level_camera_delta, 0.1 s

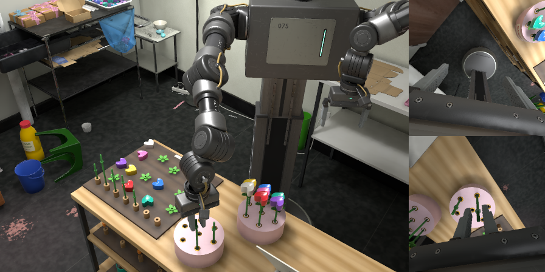R -16 868 741, 0 100 0, -90 0 -44, 22. L 442 723 1035, 0 100 0, -100 0 7, 110. Camera 1043, 0 60 80, 100 0 0

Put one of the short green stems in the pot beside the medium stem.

R499481499500500500500 L500500500500500500500
